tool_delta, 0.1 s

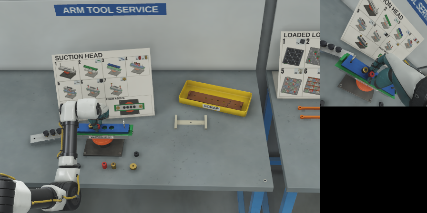R -315 1258 1178, 0 100 -1, 5 1 100, 21, tips 15 28 125, 24 64 126, 6 64 126, -10 42 56, -22 42 51. Base. Camera 1379, -3 70 71, 100 5 0

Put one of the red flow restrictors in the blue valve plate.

R499500494500500500515t500494499i500508500m500510499r500498506l501498505 B500500500
